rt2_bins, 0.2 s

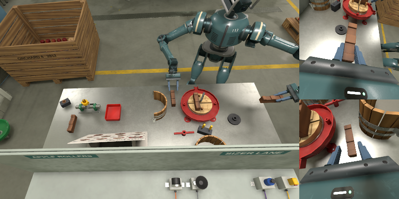R 584 -230 75, 71 32 -63, 41 -91 0, 52. L 479 440 182, 34 -75 -57, -91 -41 0, 30. Base. Camera 1348 -44 1116, -49 -26 -84, -40 91 -5

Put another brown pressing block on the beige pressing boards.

0 137 131 114 129 129 128 135 128 128 128 128 128 128 255 128 128 128
